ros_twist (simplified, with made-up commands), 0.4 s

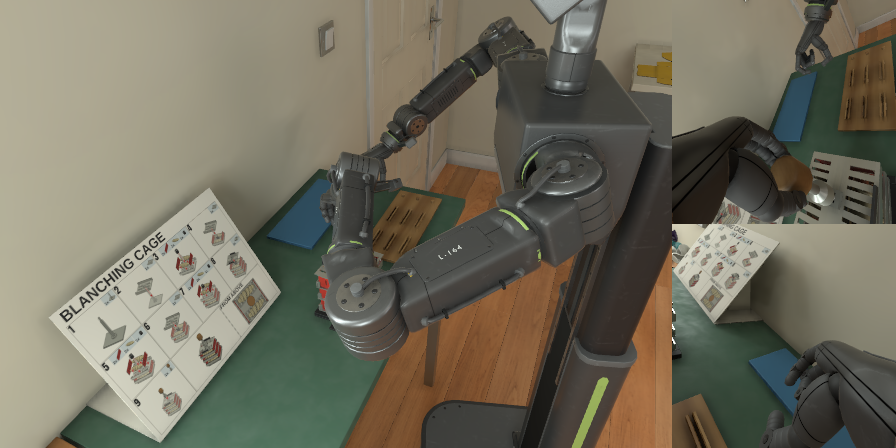R 400 -325 131, 7 36 -93, 98 17 14, 18, tips 14 18 90, 14 61 92, 5 37 62, -9 34 55, -18 33 50. L 412 -26 229, 0 -1 -100, -47 88 -1, 28, tips 13 -19 104, 18 -60 106, 3 -59 105, -10 -54 102, -23 -55 92. Base. Camera 280 813 855, 15 -79 -59, -99 -14 -5

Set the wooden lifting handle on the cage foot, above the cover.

right_twist: {linear: {x: 0.000, y: 0.000, z: 0.000}, angular: {x: 0.00, y: 0.00, z: 0.00}}
right_gripper: {position: 0.018}
right_thumb: {thumb_x: 0.000, thumb_y: 0.000, thumb_z: 0.000}
right_index: {index_x: 0.000, index_y: 0.000, index_z: 0.000}
right_middle: {middle_x: 0.000, middle_y: 0.000, middle_z: 0.000}
right_ring: {ring_x: 0.000, ring_y: 0.000, ring_z: 0.000}
right_little: {little_x: 0.000, little_y: 0.000, little_z: 0.000}
left_twist: {linear: {x: 0.000, y: 0.000, z: 0.000}, angular: {x: 0.00, y: 0.00, z: 0.00}}
left_gripper: {position: 0.013}
left_thumb: {thumb_x: 0.000, thumb_y: 0.000, thumb_z: 0.000}
left_index: {index_x: 0.000, index_y: 0.000, index_z: 0.000}
left_middle: {middle_x: 0.000, middle_y: 0.000, middle_z: 0.000}
left_ring: {ring_x: 0.000, ring_y: 0.000, ring_z: 0.000}
left_little: {little_x: 0.000, little_y: 0.000, little_z: 0.000}
cmd_vel: {linear: {x: 0.000, y: 0.000}, angular: {z: 0.000}}
